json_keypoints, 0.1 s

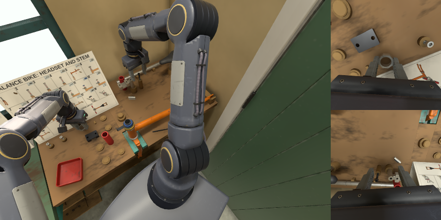R 471 -422 961, 0 0 -100, 16 99 0, 58. L 565 -83 811, 0 0 -100, 75 66 0, 33. Base. Camera 18 -57 1513, 34 -43 -84, -78 -62 0
{"right": {"points": [471.1, -421.6, 1081.1, 465.2, -460.4, 961.1, 477.6, -382.9, 961.1]}, "left": {"points": [565.0, -83.1, 930.6, 584.6, -65.7, 810.5, 544.5, -100.8, 810.6]}, "base": [0.0, 0.0, 0.000]}

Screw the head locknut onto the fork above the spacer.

{"right": {"points": [470.8, -421.8, 1081.1, 464.9, -460.6, 961.1, 477.2, -383.1, 961.1]}, "left": {"points": [539.0, -96.6, 961.7, 554.4, -81.9, 841.6, 522.5, -111.4, 841.8]}, "base": [-0.1, 0.1, 0.000]}
